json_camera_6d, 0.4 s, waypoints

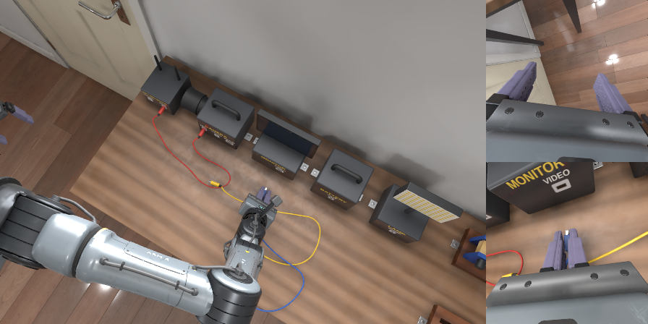R 64 96 1217, 23 -46 86, 85 53 5, 11. L -687 -99 1210, 33 34 88, -81 58 7, 94. Base. Camera 2110, -1 -28 -96
{"right": {"position": [0.064, 0.096, 1.217], "rotation": [0.476, -0.717, -0.509, 0.849, 0.525, 0.053], "gripper": 0.011}, "left": {"position": [-0.687, -0.099, 1.210], "rotation": [0.485, 0.739, -0.468, -0.812, 0.579, 0.074], "gripper": 0.094}, "base": [0.000, 0.000, 0.000]}

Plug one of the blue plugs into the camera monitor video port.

{"right": {"position": [0.072, 0.100, 1.218], "rotation": [0.642, -0.602, -0.475, 0.764, 0.554, 0.330], "gripper": 0.008}, "left": {"position": [-0.687, -0.099, 1.210], "rotation": [0.485, 0.739, -0.467, -0.812, 0.579, 0.074], "gripper": 0.094}, "base": [0.000, 0.000, 0.000]}
